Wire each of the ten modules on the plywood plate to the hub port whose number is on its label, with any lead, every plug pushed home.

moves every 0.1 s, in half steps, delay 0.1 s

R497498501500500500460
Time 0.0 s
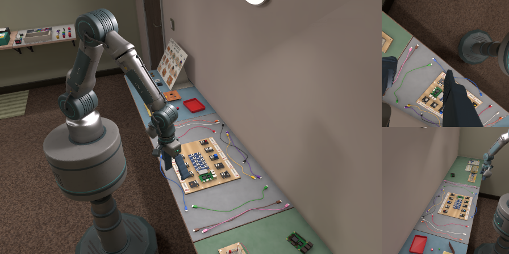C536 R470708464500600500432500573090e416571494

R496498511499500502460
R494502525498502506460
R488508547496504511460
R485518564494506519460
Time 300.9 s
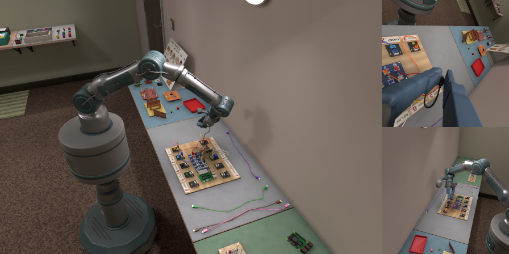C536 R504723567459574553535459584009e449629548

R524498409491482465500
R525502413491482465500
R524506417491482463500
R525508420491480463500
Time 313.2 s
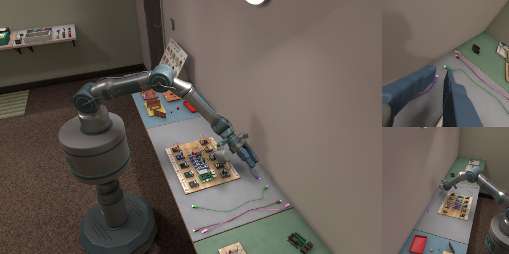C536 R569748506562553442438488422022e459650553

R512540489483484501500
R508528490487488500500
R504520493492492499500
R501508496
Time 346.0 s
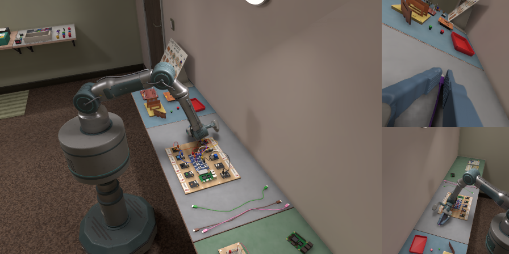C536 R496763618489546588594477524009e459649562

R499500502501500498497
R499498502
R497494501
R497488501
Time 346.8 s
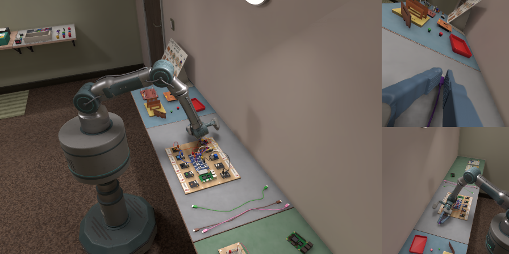C536 R496758616489546588594476524009e458646561

hold
hold
hold
R496512507
R494524511
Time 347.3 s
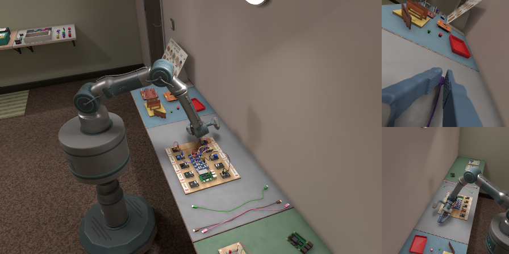C536 R497758616489546588594476524009e458645561

R494526511
R496514505500500500506
hold
R497500501
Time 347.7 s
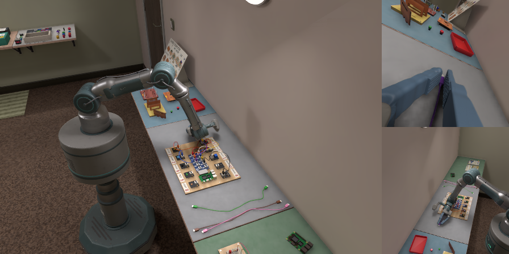C536 R496762618489546588594476524009e459649562

hold
hold
hold
R497500503
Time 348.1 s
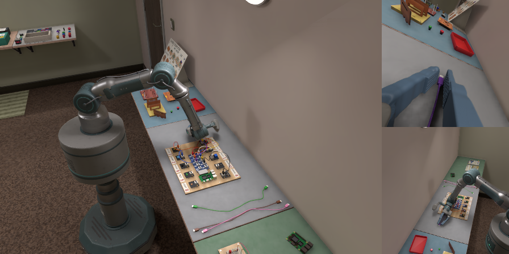C536 R496762618489546588594477524015e459649562

R497502503
R497504503501500498493
hold
R497504503
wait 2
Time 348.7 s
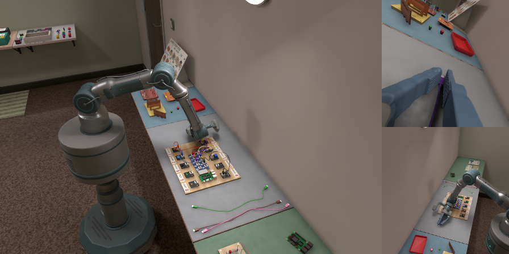C536 R496763618489546588594476524010e459649562

hold
R497500503500500500497
R497494503
R497488501
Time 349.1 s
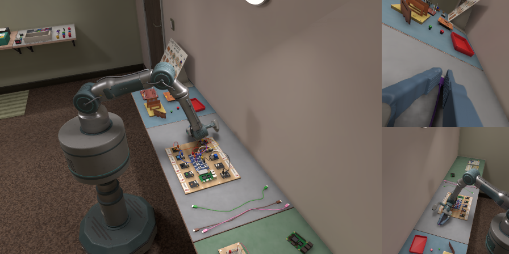C536 R496763618489546588594476524009e459649562

R499474496
R500466487
R499472489
hold
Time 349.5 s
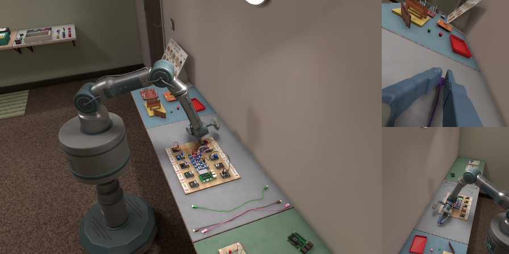C536 R496758617489546588594476524009e458646561

hold
hold
R499480491497502501500
R501464479493506502500
R499444464488510504500
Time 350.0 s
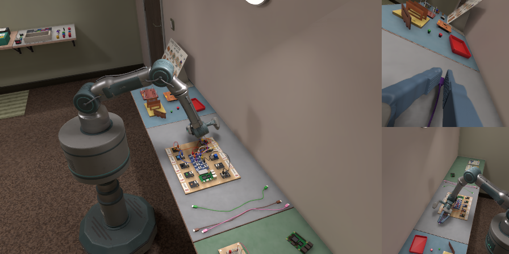C536 R496757616489546588594477524009e458644561

R495434452483512507500
R492424436477516511500
R488422424474518514500
R482426416471522516500
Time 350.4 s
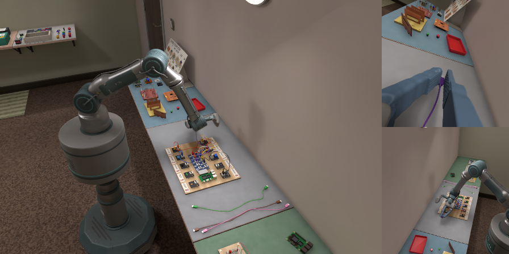C536 R496745607494555583597483518009e450629557

R481434411470522515500
R480442409468522514500
R480450409468522514500
R478458408468522514500
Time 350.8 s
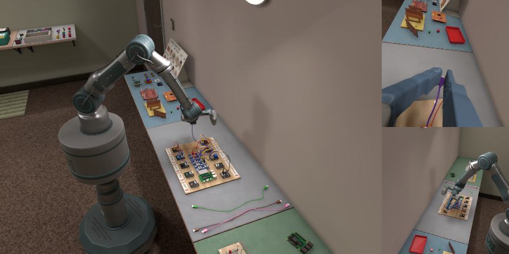C536 R493732589500570571600496504009e436611553

R480466409467522516500
R483472408469522517500
R485476406469522517500
R488484405468522514500
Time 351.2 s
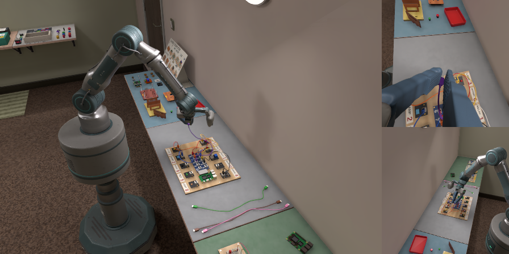C536 R490725571502584555599506488009e425601551

R491490406468522514500
R495496408467522516500
R498500406467524516500
R503506408467524516500
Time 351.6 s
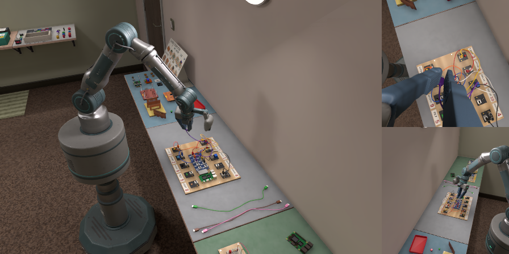C536 R488723552500593536595511471009e421598549

R506512407467522516500
R510518406467522516500
R512522407468522514500
R514528410468524514500
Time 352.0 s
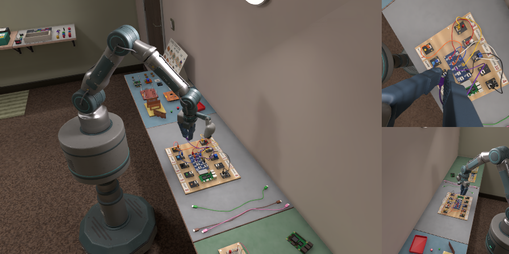C536 R490725534494599516587513453009e424601546

R517532413467522516500
R519538413465522516500
R520544416465522516500
R520550420468524514500
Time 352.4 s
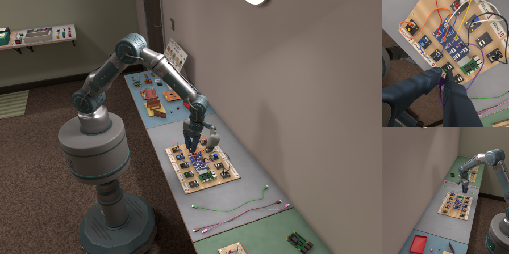C536 R493731516484599496577510437009e432609543

R521556425468522514500
R519560437470520513500
R515560448472518514500
R510556463475516511500
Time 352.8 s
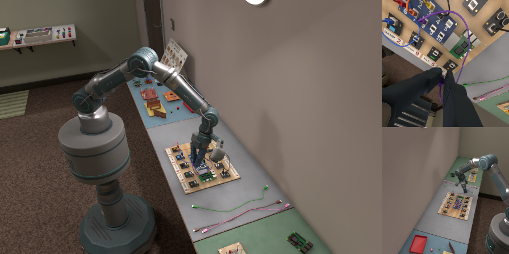C536 R498742501473594480566503425009e443624539

R506550477480512508500
R502536488486508504500
R498524493491506503500
R496512499
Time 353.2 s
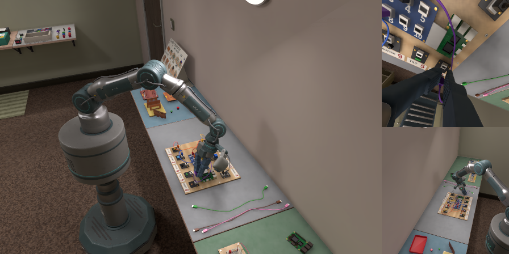C536 R500752496465589470558496419009e450637538

hold
hold
hold
R497508497498502499500
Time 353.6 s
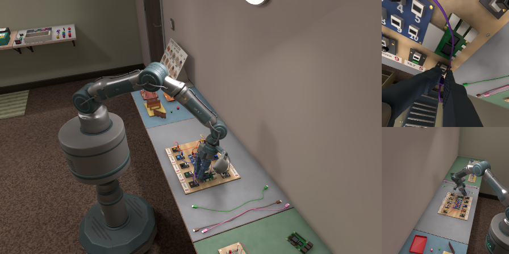C536 R500754496463588469557495418009e451639538

R497520497
R497524497
R496516499
R496510501
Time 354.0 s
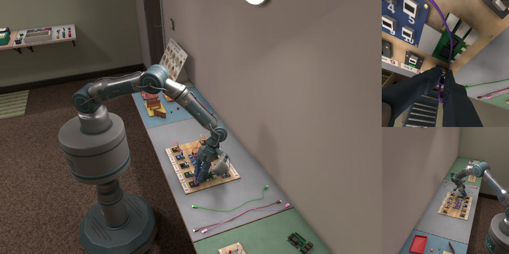C536 R500758495463588469556494418009e452641538

R497508501
R499504502
R497502501
R496502499
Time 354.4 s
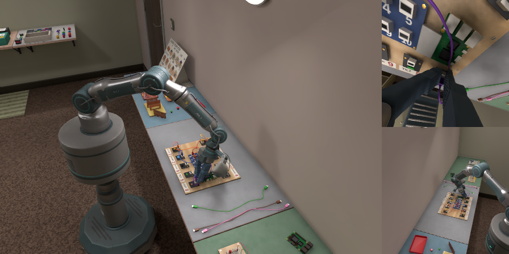C536 R500759495463587469556494418009e453643538

R495502496500500500495
R495506496
R494510498
R492514499494500498500
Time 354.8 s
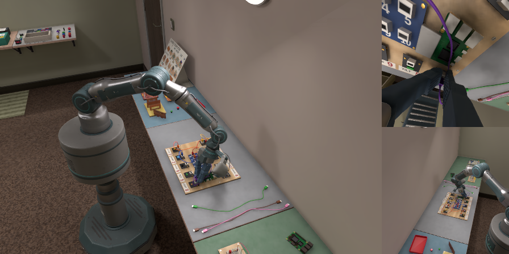C536 R500759495463587468556494418008e453643537

R492520499493500496500
R491522501493500496500
R489520501
hold
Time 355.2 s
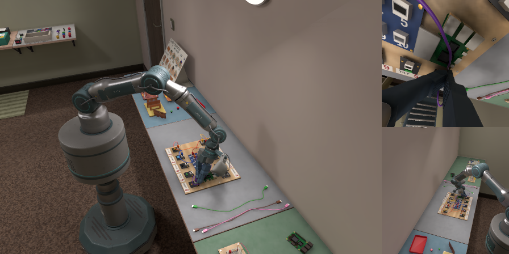C536 R500761495465586464557489418000e453643539

hold
hold
R498498499500500500500
hold
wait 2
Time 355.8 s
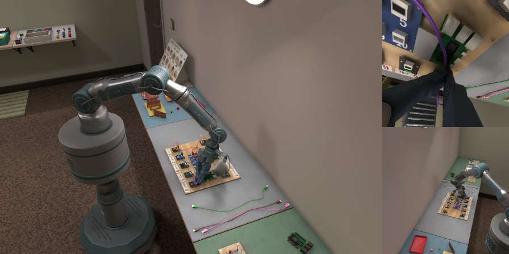C536 R500761495465586463557488418000e453643539

hold
R499494502501500498513
R503488503
R507478504
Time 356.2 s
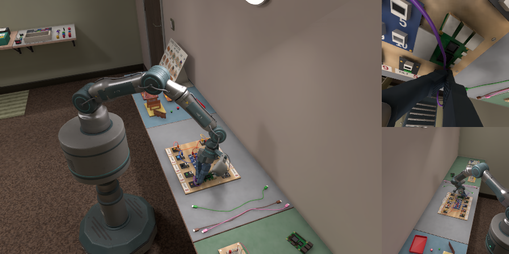C536 R500761495465586464556488418000e453643539

R507466504
R503448503507504492500
R501434503514508484500
R498426499518512477500
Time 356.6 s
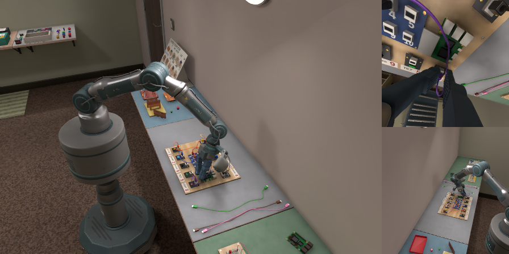C536 R502753496468589467555489417013e452639540

R494432498522514473500
R491452497524516472500
R487476494524516472500
R483504494521514475500
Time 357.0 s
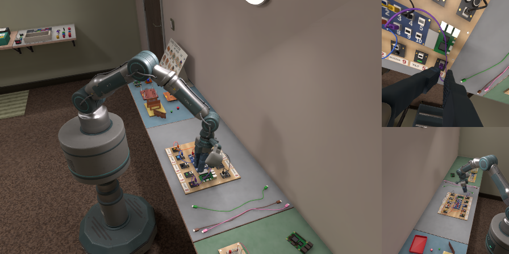C536 R501742496482597483545493411013e442624536

R481520494520512477500
R483530494517510480500
R487530494512508483500
R490524499508506488500
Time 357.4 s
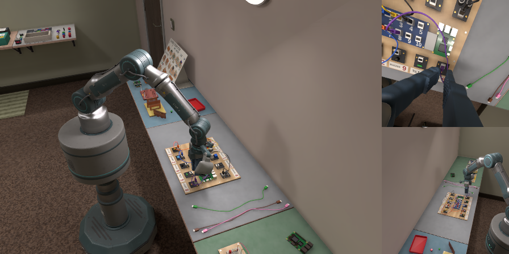C536 R498746494496600497537498407013e436620529

R494518500507504492500
hold
R498502499
hold
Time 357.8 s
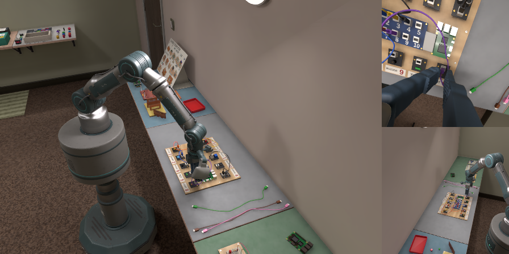C536 R498750494500600500535500406013e435621527

hold
R496504501
R495510503
R494514504
R494510504
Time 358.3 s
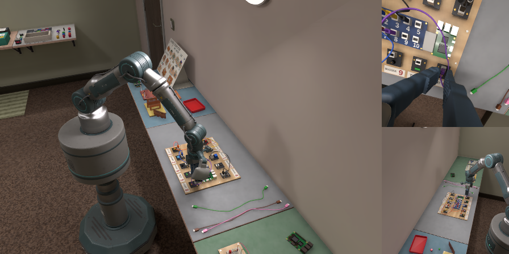C536 R497752494500600500535500406013e436622527

R494506506
R496502507
R496502505
R497506501
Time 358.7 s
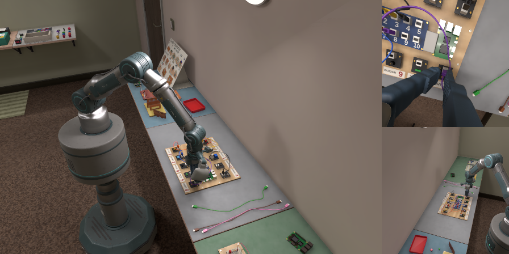C536 R497753495500600500535500406013e436622527

R496510499
R498514499
R497514501
R495522503
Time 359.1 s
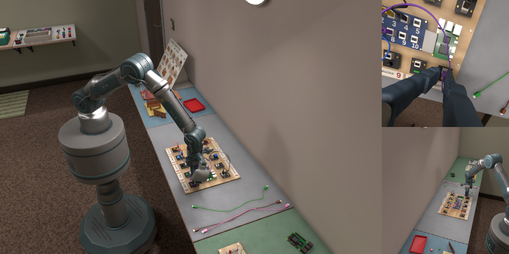C536 R497755495501600500535500406013e437623526

R495526503
R492530504
R492532504
R492534506
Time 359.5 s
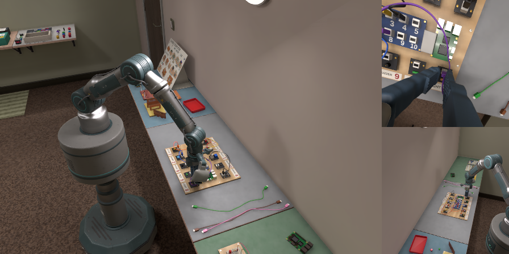C536 R497756495501600500535499406013e438624526

R492534506501500503500
hold
hold
R493518502
R494504500
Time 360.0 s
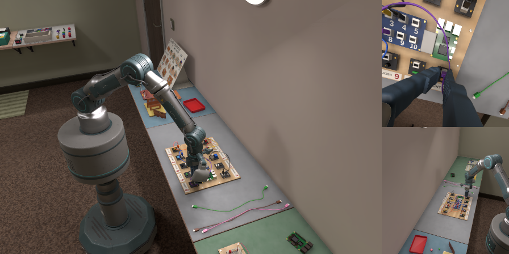C536 R497756495501600499535499406013e438624526

R494494500
R494486500
R495478496
R498472493
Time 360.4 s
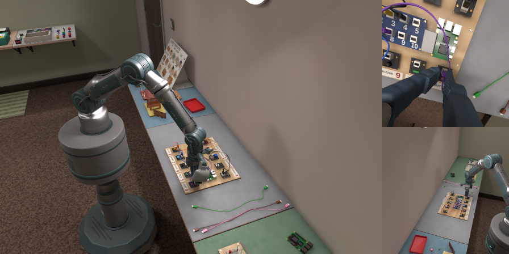C536 R497755495500600500535500406013e437624526

R500470494
R500472494
R499480497
hold
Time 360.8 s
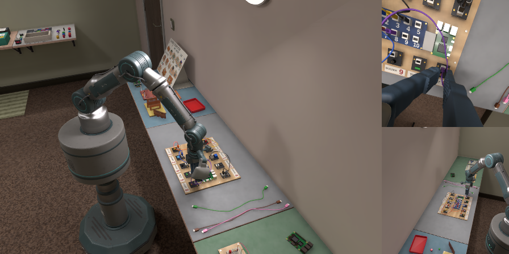C536 R497750493500600500535500406013e435621527

hold
hold
R497480503502494501509
R493462508506488502500
R489442521508482503500
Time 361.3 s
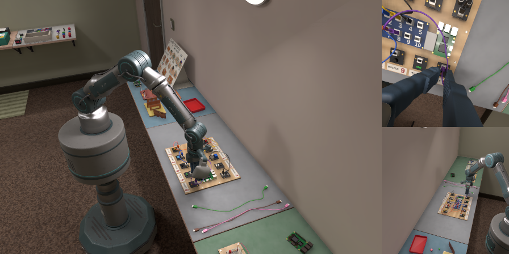C536 R497747494500600501537501407013e435620527

R480434535511478504500
R471426554513470504500
R463424568515466505500
R459428579517464506500
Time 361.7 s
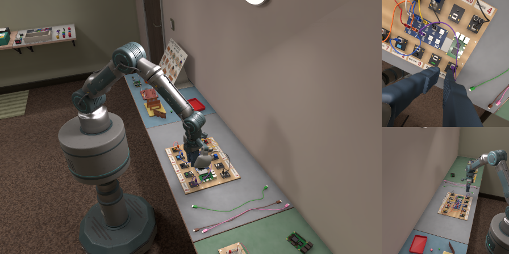C536 R493734502496600508552509415020e430613530

R457432583517466506500
R456438587517466506500
R455440588517464506500
R455444590519464506500
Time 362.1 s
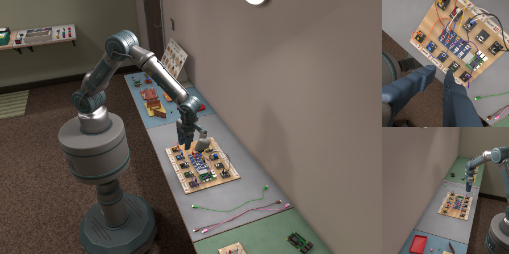C536 R485722518490598517571519432022e423603538

R457446591519464506500
R456450593517464506500
R458454593517464506500
R459458592517464506500
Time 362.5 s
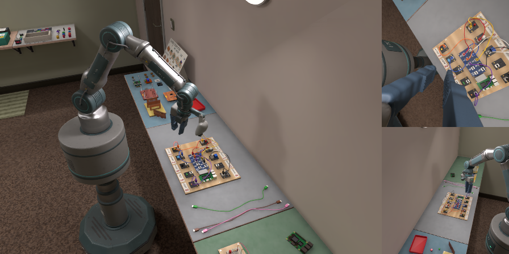C536 R477711536481595524584528454022e416596546

R461462590516466508500
R463466591516466508500
R463470591519464506500
R465474585519464506500
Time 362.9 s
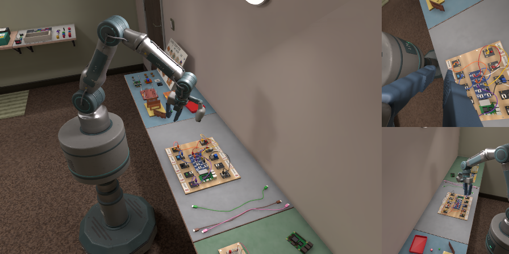C536 R470705554471591528591536479022e412592553

R467480580517466506500
R472492571515468505500
R476500559515470505500
R482506542513476504500
